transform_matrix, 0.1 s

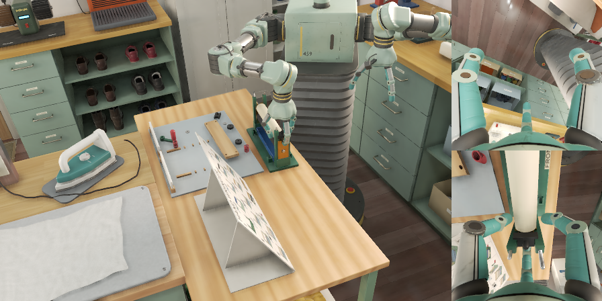R 542 -96 1028, -1 -3 -100, 8 100 -3, 56, tips 0 -36 147, 31 18 147, -31 18 147. L 400 211 1154, 0 0 -100, 0 -100 0, 142, tips 0 82 147, 71 -41 147, -71 -41 147. Base. Camera 1751 65 1875, -77 -23 -59, -23 97 -9
right matrix: -0.997 0.076 -0.015 0.542 0.076 0.997 -0.030 -0.096 0.012 -0.031 -0.999 1.028; gripper: 0.056; thumb: 0.000 -0.036 0.147; index: 0.031 0.018 0.147; middle: -0.031 0.018 0.147
left matrix: 1.000 0.002 -0.003 0.400 0.002 -1.000 -0.002 0.211 -0.003 0.002 -1.000 1.154; gripper: 0.142; thumb: 0.000 0.082 0.147; index: 0.071 -0.041 0.147; middle: -0.071 -0.041 0.147
base: 0.000 0.000 0.000

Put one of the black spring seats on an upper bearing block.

right matrix: -0.997 0.076 -0.015 0.542 0.076 0.997 -0.029 -0.096 0.013 -0.031 -0.999 1.028
left matrix: 1.000 0.002 -0.002 0.400 0.002 -1.000 -0.002 0.212 -0.002 0.002 -1.000 1.154
